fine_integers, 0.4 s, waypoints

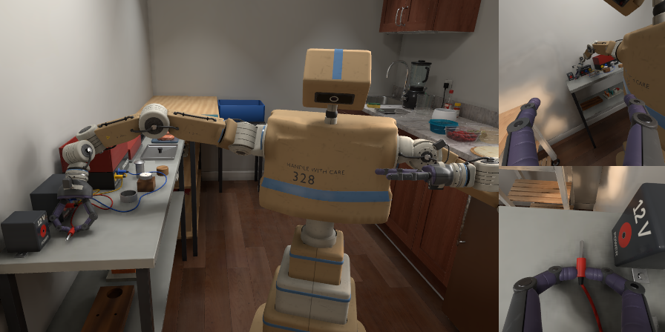R 435 -660 8, 56 22 -80, 36 -93 0, 8, tips 0 -14 129, 0 11 130. L 258 150 215, 7 -99 -7, -96 -5 -27, 126, tips 0 75 146, 0 -74 147. Base. Camera 1151 4 525, -92 -22 -34, -24 97 3
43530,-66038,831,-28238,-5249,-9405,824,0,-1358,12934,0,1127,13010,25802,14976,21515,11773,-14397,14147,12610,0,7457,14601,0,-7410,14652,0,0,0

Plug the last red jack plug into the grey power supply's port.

43825,-65020,2727,-29323,-2181,-9730,0,0,1042,11134,0,-2273,9910,25810,15026,21509,11768,-14388,14153,12610,0,7458,14600,0,-7410,14652,-1,2,0
